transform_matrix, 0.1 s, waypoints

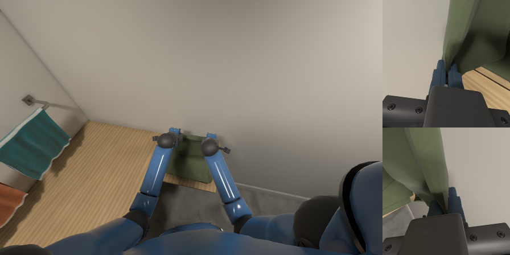R 565 -189 826, 65 -24 -72, 68 -25 69, 11. L 615 -6 841, 65 -24 -72, -68 25 -69, 7. Base. Head -8 52. Camera 105 -11 1555, 61 -9 -79, -14 -99 0
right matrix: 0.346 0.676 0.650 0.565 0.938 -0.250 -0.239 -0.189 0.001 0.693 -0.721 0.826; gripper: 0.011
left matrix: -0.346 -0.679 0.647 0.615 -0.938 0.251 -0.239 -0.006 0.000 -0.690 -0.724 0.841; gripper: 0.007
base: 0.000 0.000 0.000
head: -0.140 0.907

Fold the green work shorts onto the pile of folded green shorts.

right matrix: 0.347 0.674 0.652 0.548 0.938 -0.250 -0.240 -0.184 0.002 0.695 -0.719 0.820; gripper: 0.006
left matrix: -0.346 -0.677 0.649 0.599 -0.938 0.251 -0.239 0.000 -0.001 -0.692 -0.722 0.835; gripper: 0.006
head: -0.137 0.907
